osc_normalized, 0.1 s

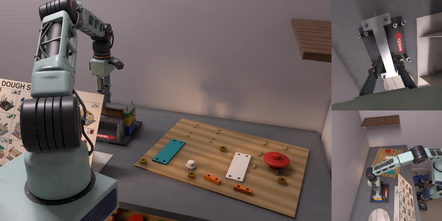R 598 320 940, -1 0 -100, -97 -23 1, 31. Base. Camera -392 -474 1509, 80 41 -44, 47 -88 2

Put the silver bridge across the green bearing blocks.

[-0.001, 0.001, -0.003, 0.005, -0.008, -0.002, 0.40, 0.000, 0.000, 0.000]
